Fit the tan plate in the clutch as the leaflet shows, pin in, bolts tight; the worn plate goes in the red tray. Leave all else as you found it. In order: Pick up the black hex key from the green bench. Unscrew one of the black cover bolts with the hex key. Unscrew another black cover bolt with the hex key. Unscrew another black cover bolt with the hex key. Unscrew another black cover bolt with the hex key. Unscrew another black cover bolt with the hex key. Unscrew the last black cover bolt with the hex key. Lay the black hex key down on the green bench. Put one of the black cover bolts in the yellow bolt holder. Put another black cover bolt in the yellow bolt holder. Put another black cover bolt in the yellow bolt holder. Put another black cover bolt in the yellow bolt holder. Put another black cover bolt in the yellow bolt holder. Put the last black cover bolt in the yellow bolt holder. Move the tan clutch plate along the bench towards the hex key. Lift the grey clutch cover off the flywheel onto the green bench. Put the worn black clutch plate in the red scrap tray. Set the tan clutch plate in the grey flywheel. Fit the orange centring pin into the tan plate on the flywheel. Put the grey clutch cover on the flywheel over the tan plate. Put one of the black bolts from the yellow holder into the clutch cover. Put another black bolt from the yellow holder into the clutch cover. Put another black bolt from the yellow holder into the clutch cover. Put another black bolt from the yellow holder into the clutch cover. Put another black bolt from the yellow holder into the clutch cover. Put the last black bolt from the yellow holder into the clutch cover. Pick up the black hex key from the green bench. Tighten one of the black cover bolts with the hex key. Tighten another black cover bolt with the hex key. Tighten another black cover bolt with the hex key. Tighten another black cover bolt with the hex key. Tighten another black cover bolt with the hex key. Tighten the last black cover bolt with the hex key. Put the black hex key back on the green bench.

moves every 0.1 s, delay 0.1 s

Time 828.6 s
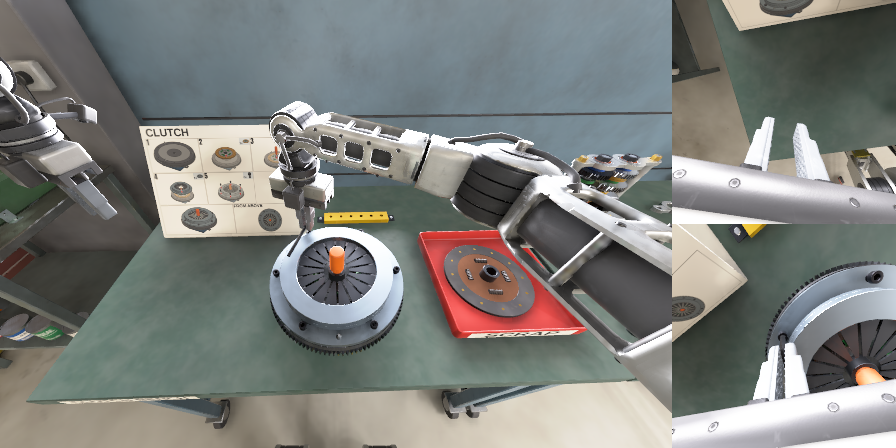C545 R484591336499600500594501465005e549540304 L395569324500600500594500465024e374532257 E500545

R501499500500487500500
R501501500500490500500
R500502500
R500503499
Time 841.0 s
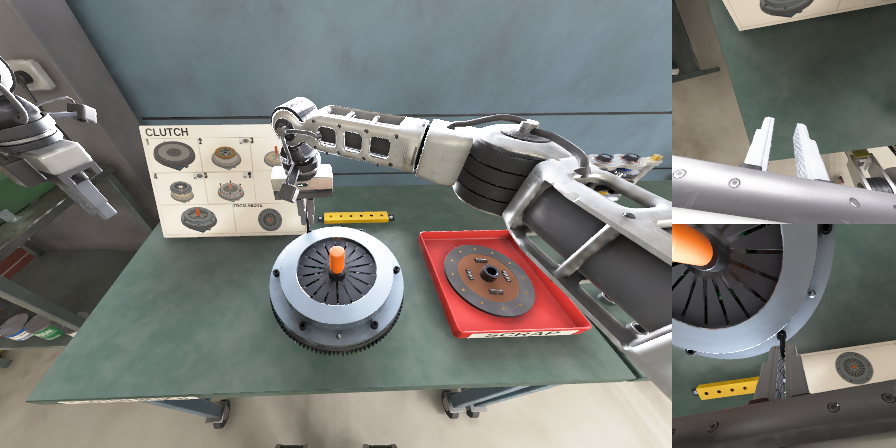C545 R484590339499600500405499470005e547535304 L395569324500600500594500465024e374532257 E500545

R497500499500445500500
R498500499500466500500
R500500499500488500500
hold
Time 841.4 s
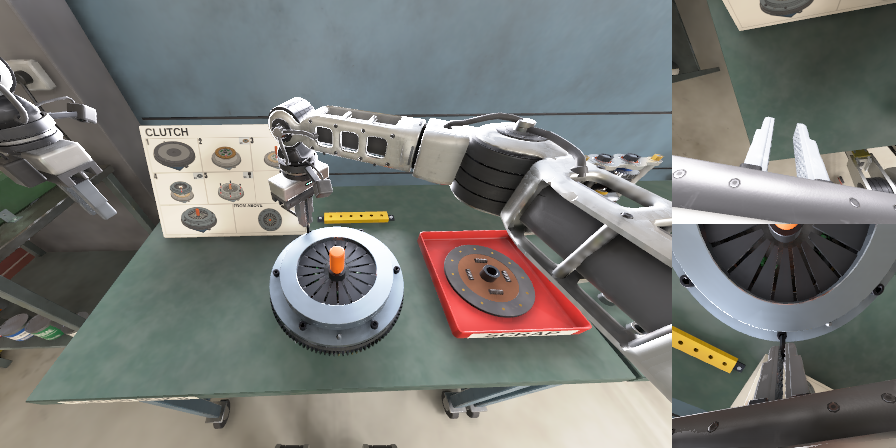C545 R483590339500600499432499426005e546535304 L395569324500600500594500465024e374532257 E500545

hold
hold
R500502501501502499500
R500504501501504499500
R500504500500505500500
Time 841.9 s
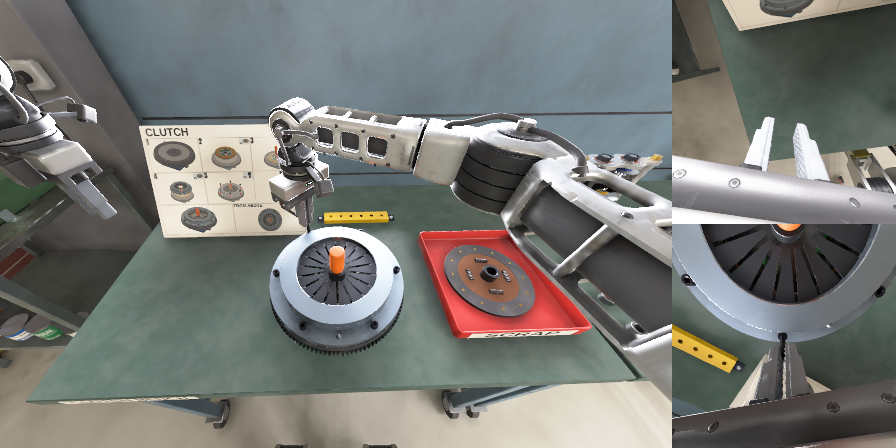C545 R484591339500600500431500428005e546535304 L395569324500600500594500465024e374532257 E500545

R500503500500509500500
R501501501500528500500
R502501502500547500500
R503501501500556501500
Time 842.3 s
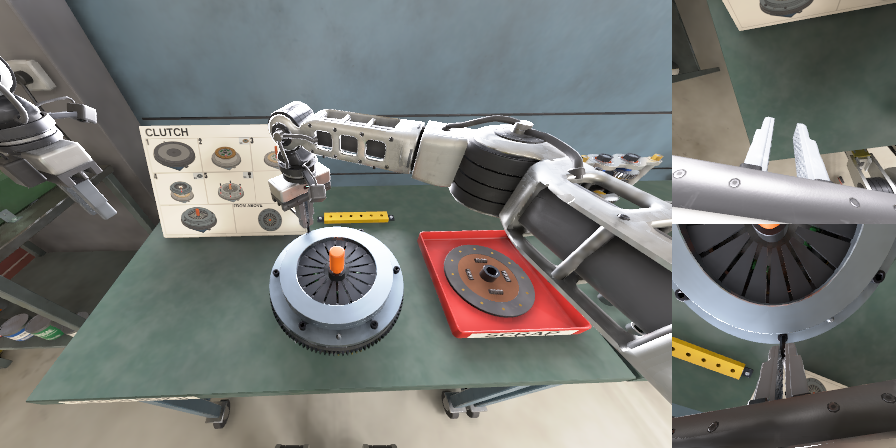C545 R484592340501600500412500452005e546535304 L395569324500600500594500465024e374532257 E500545

R503501501500558501500e505507500
R503501500500558500500
R503501499500558500500
R503501498500558500500
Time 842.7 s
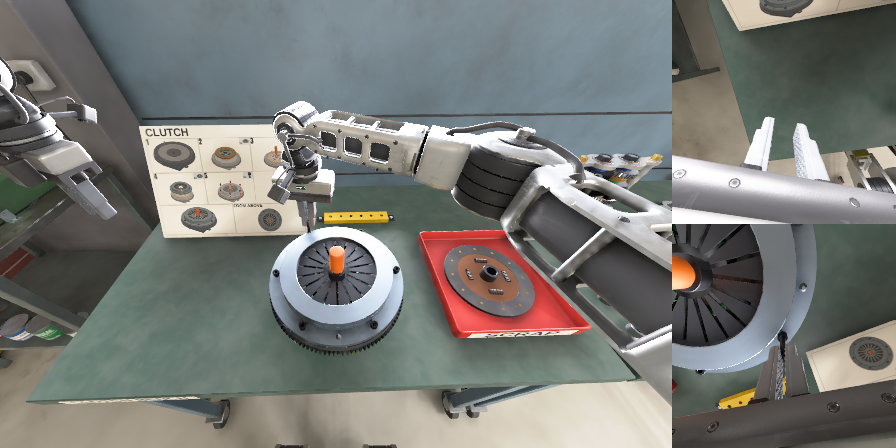C545 R485592340500600500407500536005e548537304 L395569324500600500594500465024e374532257 E500545

R502501498500558500500
R501501497500558500500
R501501497500558501500
R500501497500558501500
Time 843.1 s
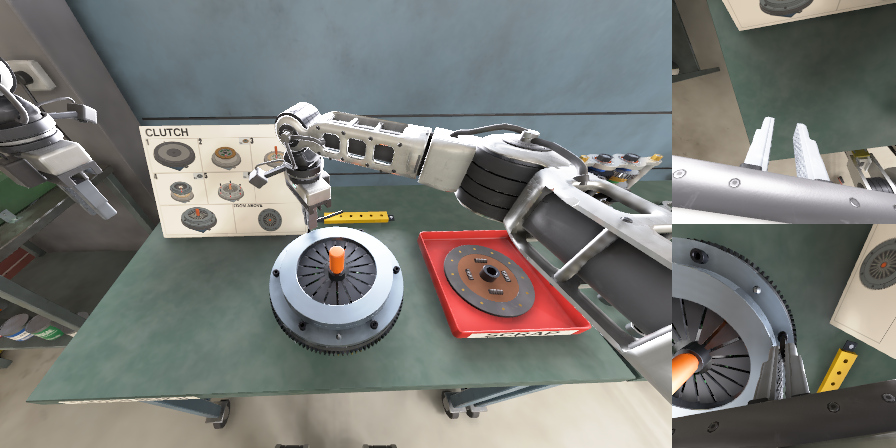C545 R487592339500600500468500595005e550538304 L395569324500600500594500465024e374532257 E500545

R499500497499558500500
R498500497500558500500
R498500497500558500500
R497500497500558501500
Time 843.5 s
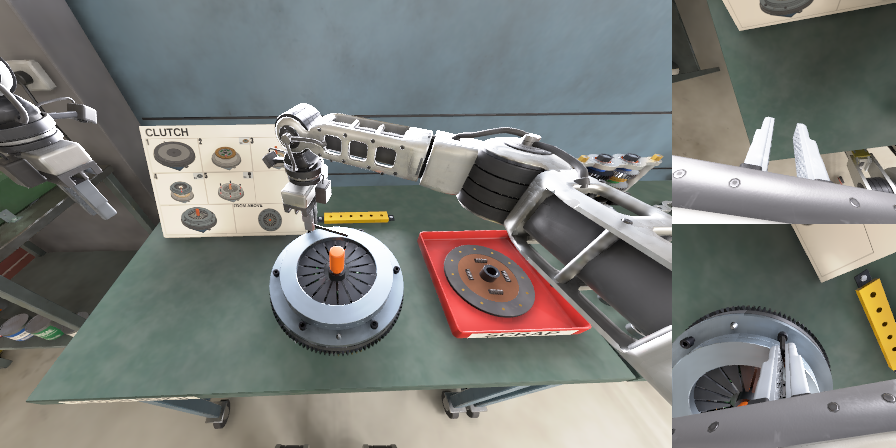C545 R486592337501600500553500585005e550539304 L395569324500600500594500465024e374532257 E500545

R496500498500558501500
R496500499500558500500
R496500500500558500500
R496500500500558500500e495506499
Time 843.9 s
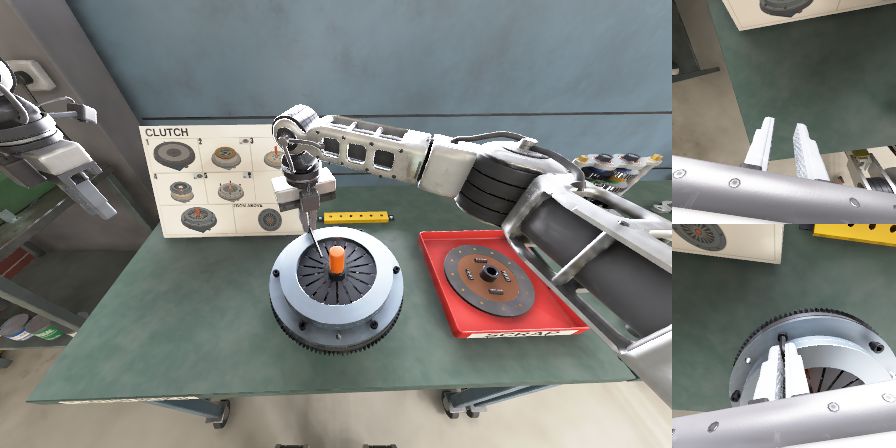C545 R485592336500600500599500514005e549540304 L395569324500600500594500465024e374532257 E500545

R496500501500558501500e496507499
R496500502500558501500e496505499
R497500503500558500500e494504499
R497500503500557500500
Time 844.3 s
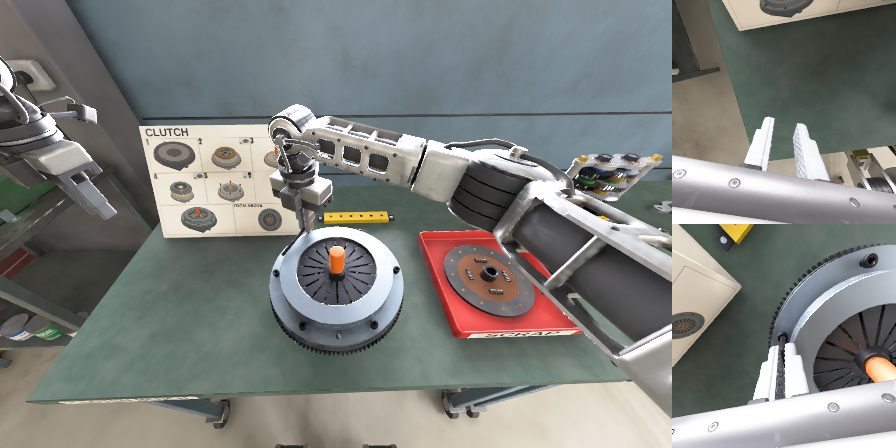C545 R484592337500600500581500441005e547542303 L395569324500600500594500465024e374532257 E500545

R498500503500553500500
R499498502500533500500
R499495501
R499493500501499501500
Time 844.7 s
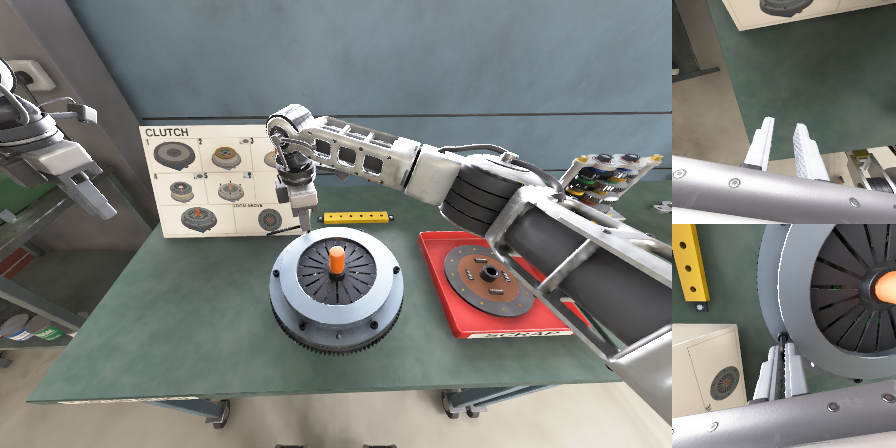C545 R483592337500600499521499402005e546543303 L395569324500600500594500465024e374532257 E500545

R500500500500500500500
hold
hold
hold
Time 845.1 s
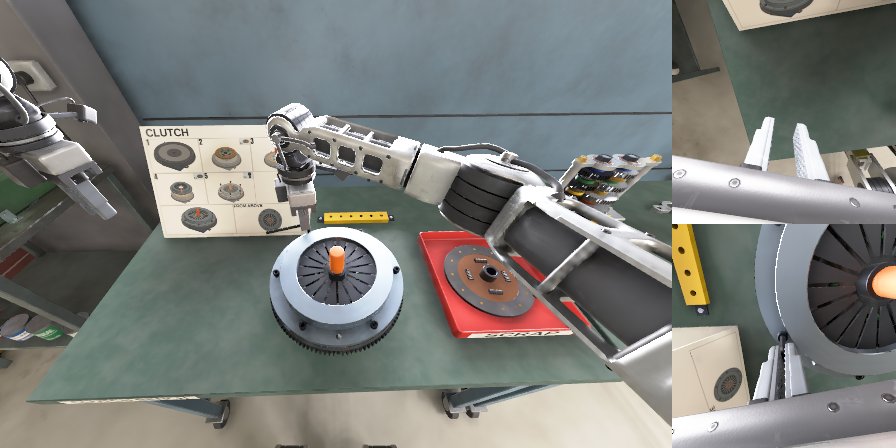C545 R483592338501600499521499402005e545543303 L395569324500600500594500465024e374532257 E500545

hold
hold
R500496500501498500500
R500492499501492501500
R501493498501473501500
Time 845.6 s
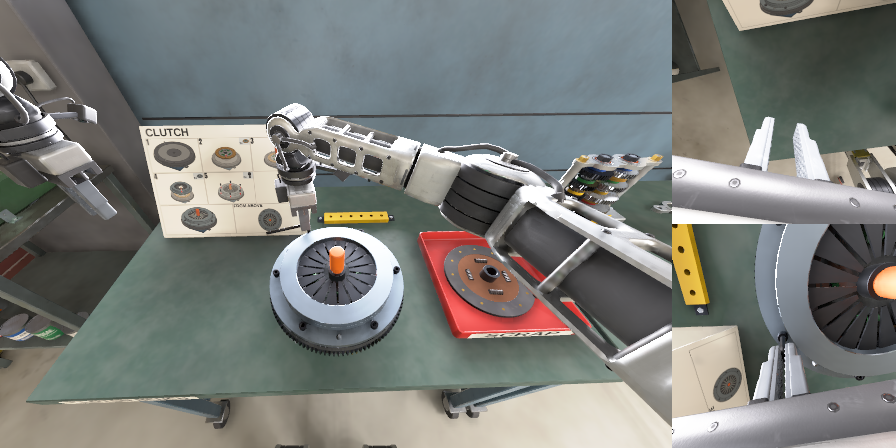C545 R483591337500600500524500403005e546543303 L395569324500600500594500465024e374532257 E500545

R502498498500453500500
R502500498500444500500
R502501498500442500500
R503501498500442500500
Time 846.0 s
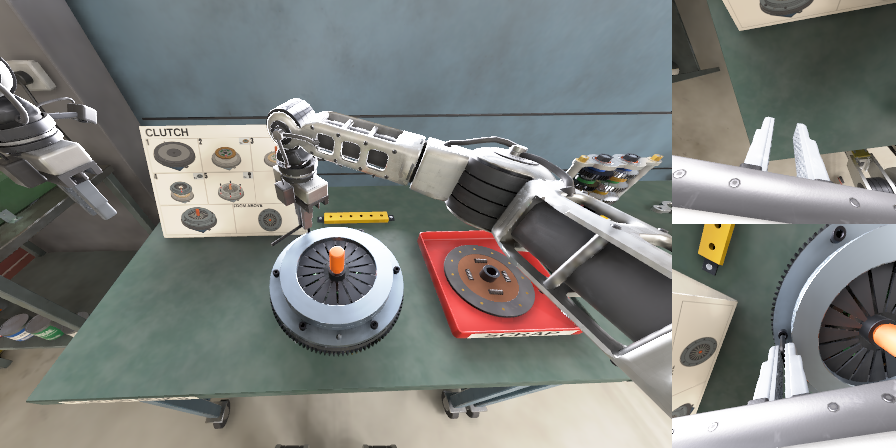C545 R484590337500600500581500441005e548541304 L395569324500600500594500465024e374532257 E500545

R503500499500442500500
R504500500501441500500
R504500500501441500500
R503500501500442500500
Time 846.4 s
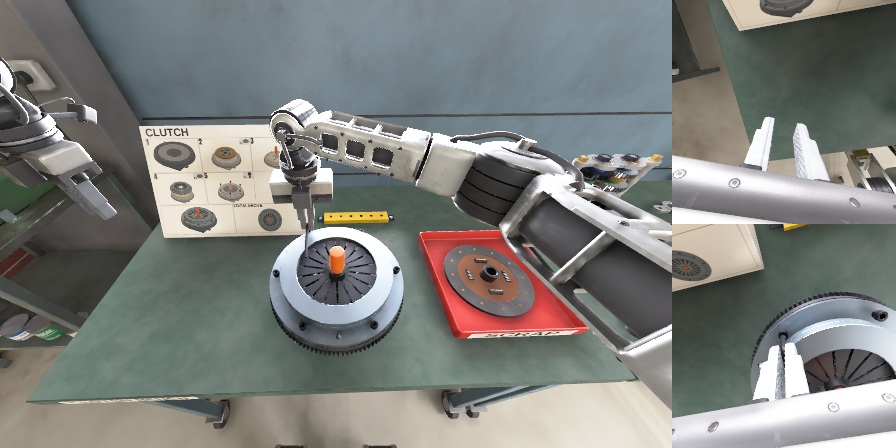C545 R485590336500600500599500514005e549540304 L395569324500600500594500465024e374532257 E500545

R503500502500442500500
R502500503500442500500
R501500503500441500500
R501500503500441500500
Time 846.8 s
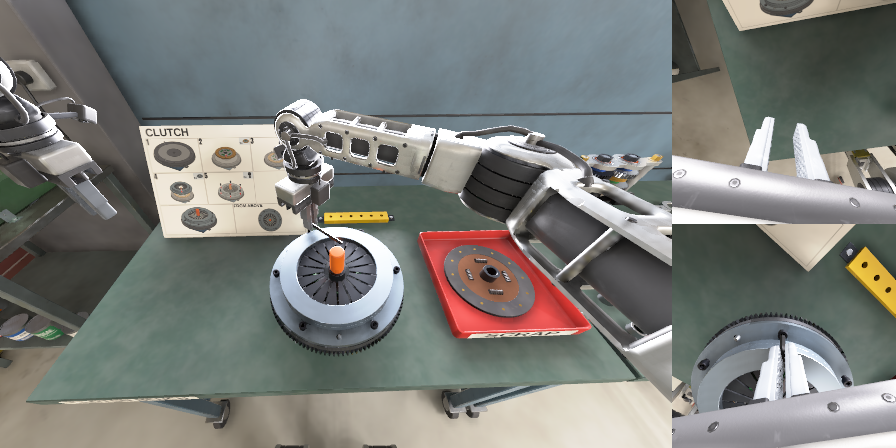C545 R486590337500600500552500585005e550538304 L395569324500600500594500465024e374532257 E500545

R500501503500442500500
R499501504500442500500
R499500503500441500500
R499500503500441500500
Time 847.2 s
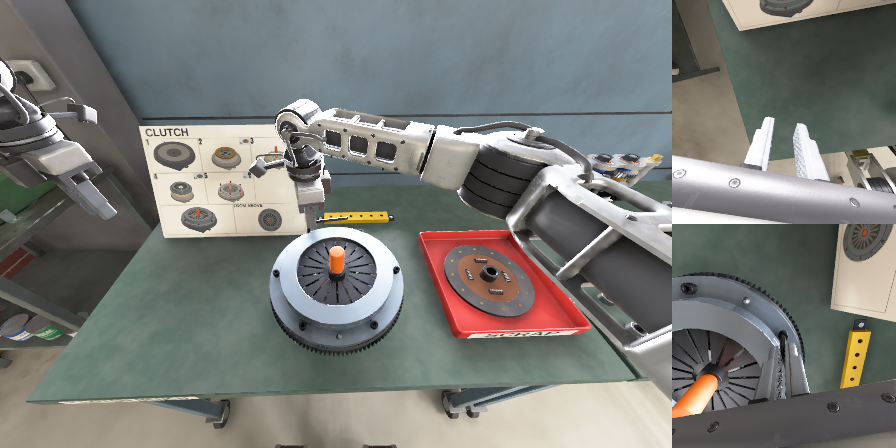C545 R486591339500600500457500590005e549537304 L395569324500600500594500465024e374532257 E500545

R498500502501442500500
R497500502501442500500
R496500501500441500500
R496500500500441500500
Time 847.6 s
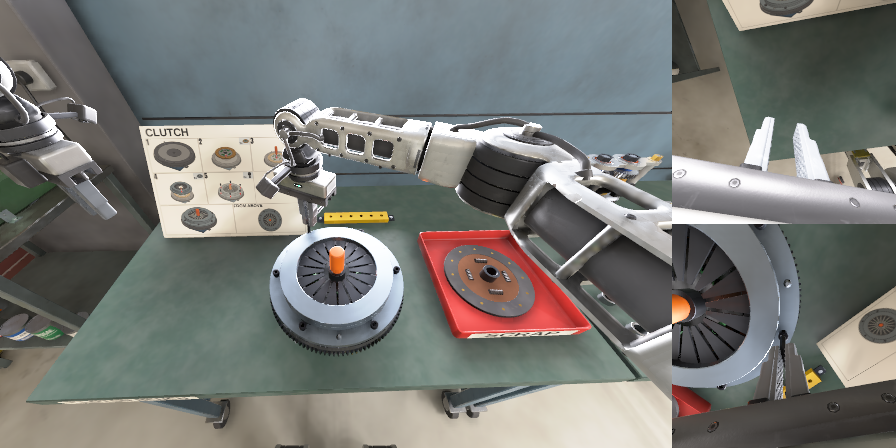C545 R485591340500600500403500524005e548536304 L395569324500600500594500465024e374532257 E500545

R496500500500442500500
R497501499500442500500
R498501498500445500500
R499500499500466500500
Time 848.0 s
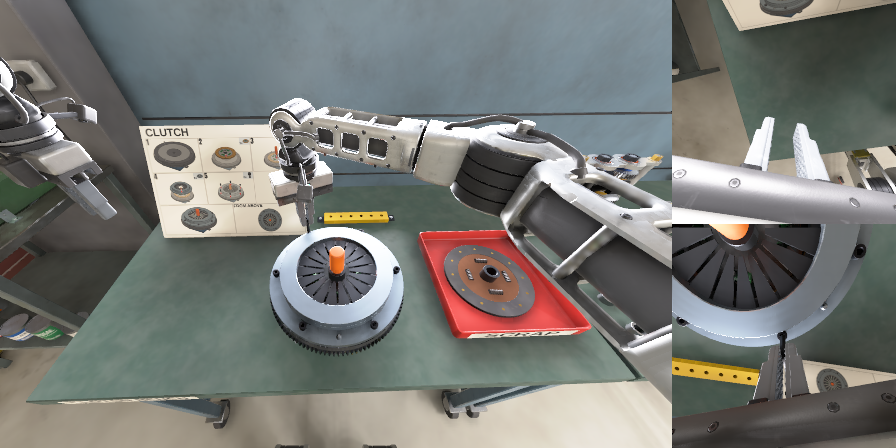C545 R484591339500600500414500449005e547535304 L395569324500600500594500465024e374532257 E500545

R499499500500488500500
R500500500
hold
hold
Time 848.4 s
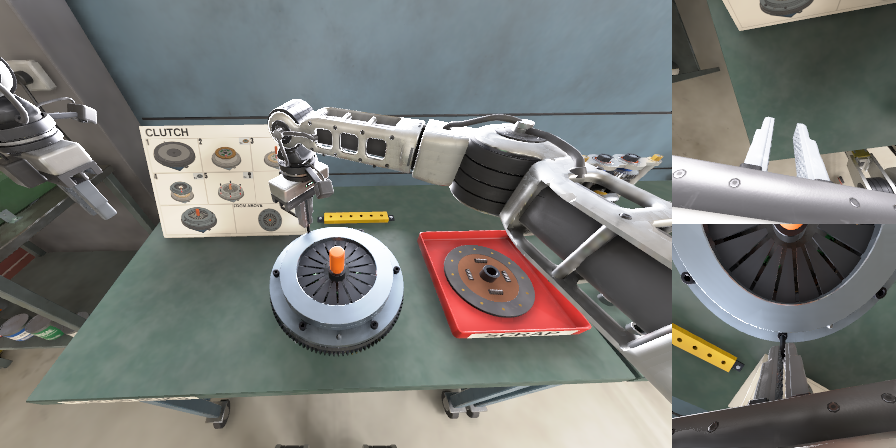C545 R484591339500600500433500425005e546535304 L395569324500600500594500465024e374532257 E500545

R500501500501502500500
R500503500501504500500
R500504501500505500500
R500503501499509500500
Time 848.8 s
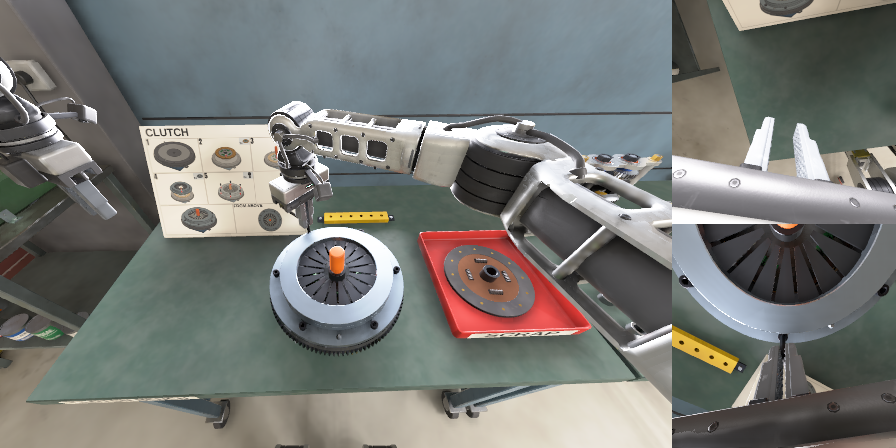C545 R484592339500600501430500429005e546535304 L395569324500600500594500465024e374532257 E500545

R502503501500528500500
R503501501500547500500
R503501501500556500500e502504500
R504501501500558500500
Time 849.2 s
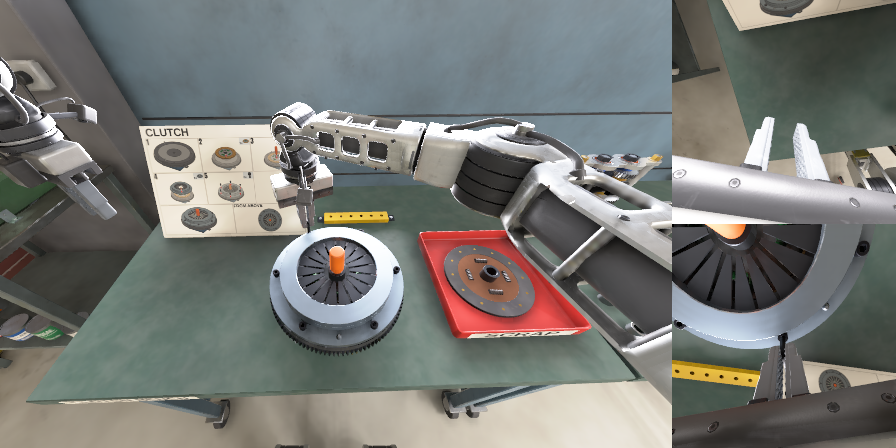C545 R484592340500600500404500471005e547536304 L395569324500600500594500465024e374532257 E500545

R504501500500558500500
R503500499500558500500
R503500498500558500500
R503500498500558500500
